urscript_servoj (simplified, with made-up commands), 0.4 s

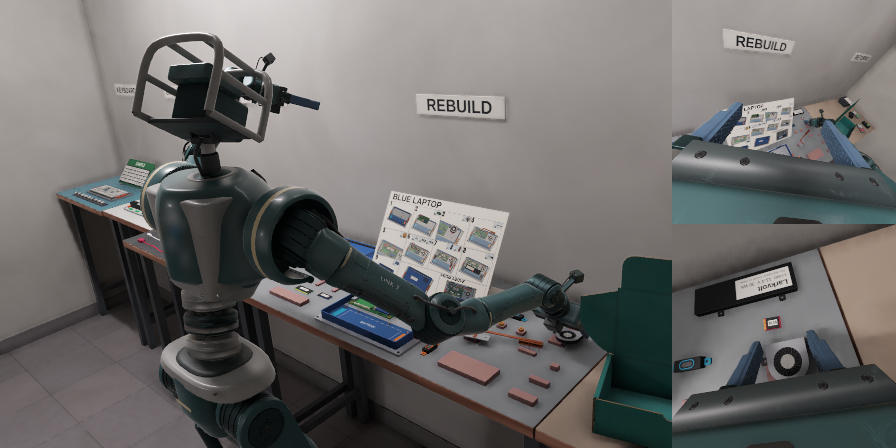R joints 38 34 -20 49 -133 44 -12, 652 -458 27, 65 0 -76, -1 -100 -1, 62. L joints 91 50 -34 124 -98 81 43, 425 134 583, 74 -56 -37, -57 -82 11, 110. Torso joints 450. Base. Camera -556 -1039 811, 61 71 -34, 73 -68 -11
right: servoj([0.6634, 0.5954, -0.3410, 0.8555, -2.3202, 0.7702, -0.2111])
right: rq_move(112)
left: servoj([1.5858, 0.8767, -0.5981, 2.1564, -1.7162, 1.4211, 0.7460])
left: rq_move(0)
set_torso([0.450])
set_base([0.000, 0.000, 0.0000])

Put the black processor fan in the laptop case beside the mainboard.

right: servoj([0.6613, 0.6053, -0.3406, 0.8816, -2.3250, 0.7883, -0.1939])
right: rq_move(144)
set_base([0.000, 0.000, -0.0003])
